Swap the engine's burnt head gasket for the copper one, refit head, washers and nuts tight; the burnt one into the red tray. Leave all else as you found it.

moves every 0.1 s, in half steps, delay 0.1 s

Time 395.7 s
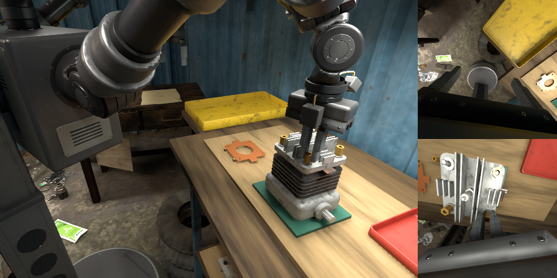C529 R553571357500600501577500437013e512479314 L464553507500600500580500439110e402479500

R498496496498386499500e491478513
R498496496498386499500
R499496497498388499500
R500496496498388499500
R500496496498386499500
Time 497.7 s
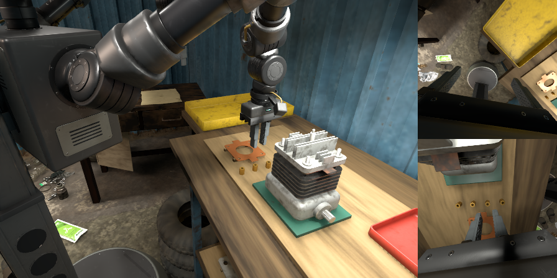C529 R537587403500600501413500451023e530479354 L464553507500600500580500439110e402479500

R530412479500510500500
R550424466499510502500
R568450453499510502500
R578472448500508500500
R582490446500508500500
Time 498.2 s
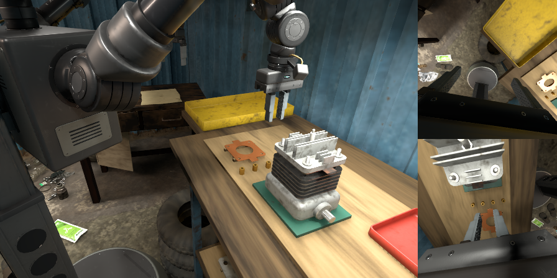C529 R546566397500600500409500458026e521470344 L464553507500600500580500439110e402479501

R579496446498508499500
R564500455498506499500
R545500470498504499500
R524502485
hold
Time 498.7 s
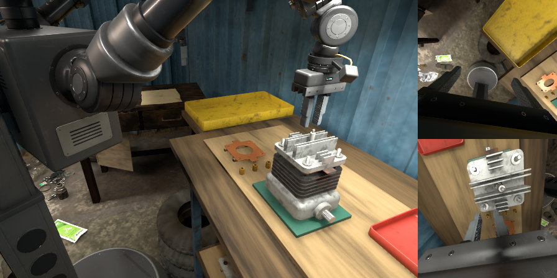C529 R563565385499600500407500463026e522473341 L464553507500600500580500439110e402479501

hold
hold
hold
R500510500
R500524500
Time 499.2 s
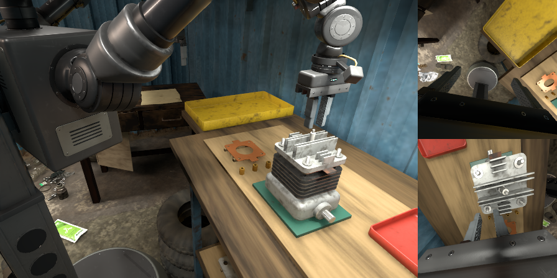C529 R565565384500600500407500464026e522473341 L464553507500600500580500439110e402479501

R500534500
R500534500
R500528500
R498522499
hold
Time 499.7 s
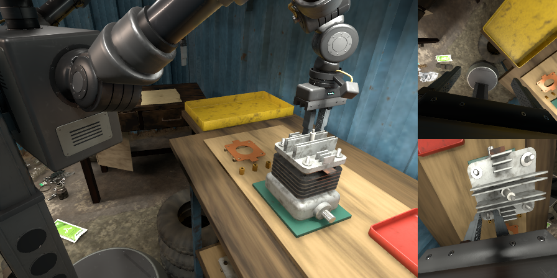C529 R565573384500600500407500464026e525477341 L464553507500600500580500439110e402479501

R499504502
R499500502
R500500500500500500474
hold
hold
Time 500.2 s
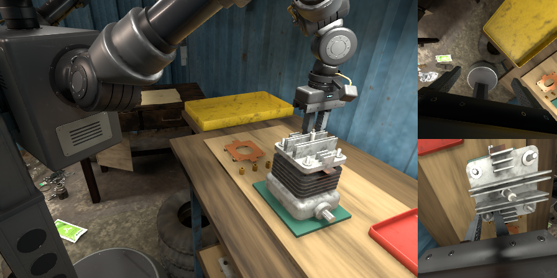C529 R565574384500600500407500463026e526478341 L464553507500600500580500439110e402479501

hold
hold
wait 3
R500482500
R500464500
R500454500
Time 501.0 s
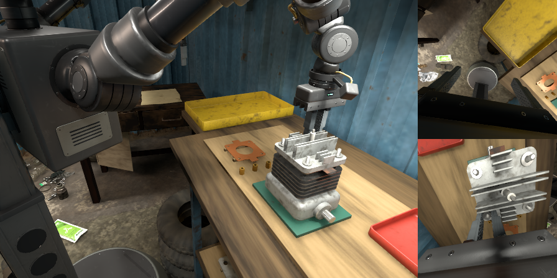C529 R565572384499600500407499463019e525477341 L464553507500600500580500439110e402479501

R498456503
R486472517
R475492536
R461514558
R452528571
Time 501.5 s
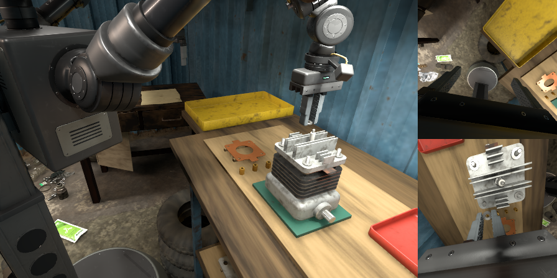C529 R561565389500600500407500464019e522472343 L464553507500600500580500439110e402479500

R454552565
R462576552
R478596531
R491606513
R498608503
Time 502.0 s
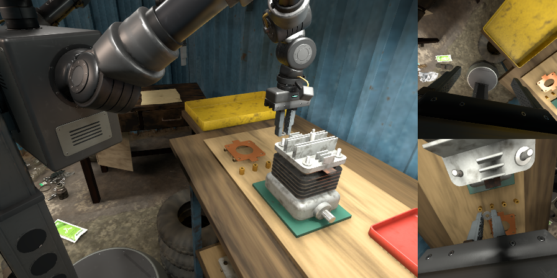C529 R552583402500600499407500464019e529477354 L464553507500600500580500439110e402479501

R500606500
R500600500
R498590499e533562516
R499568497e523548508
R501542498501500498510
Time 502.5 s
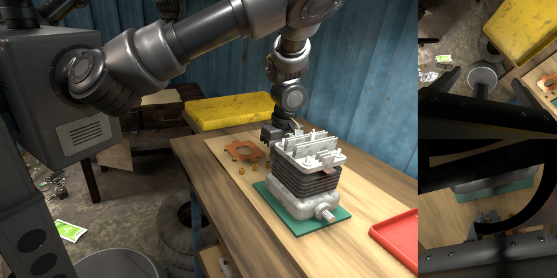C529 R552609402500600499407499464019e539493360 L464553507500600500580500439110e401479501

R500518500501500498507
hold
hold
hold
hold
hold
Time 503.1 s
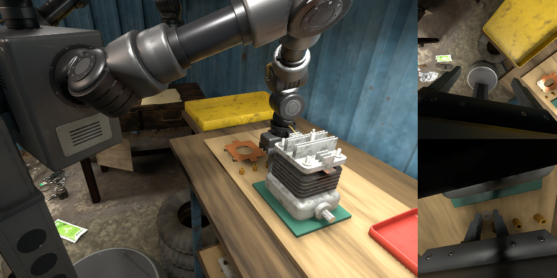C529 R552612402500600500407500464026e540497361 L464553507500600500580500439110e402479501

hold
R500482500
R500458500
R500430500
R498410499
R498398499
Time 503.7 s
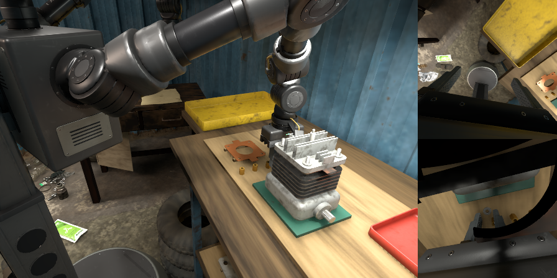C529 R552605402500600500407500464026e538492359 L464553507500600500580500439110e402479501

R498396499
R501398498
R505400492
R517406477
R527416461
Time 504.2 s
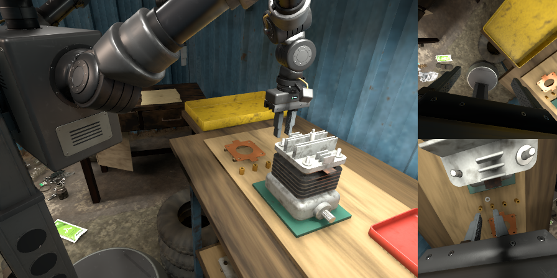C529 R553578402501600500407501464026e528477352 L464553507500600500580500439110e402479500

R541440439
R551466423
R554488416
R554498411
R548500410
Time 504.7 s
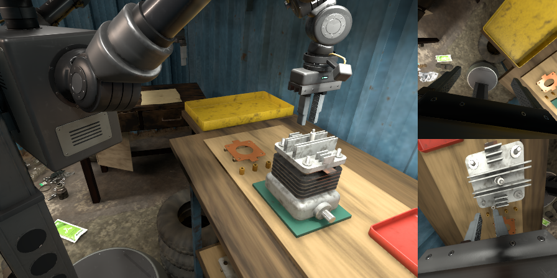C529 R563565386500600500407500464026e522473341 L464553507500600500580500439110e402479501

R540500412
R528500426
R517500447
R508500472
hold
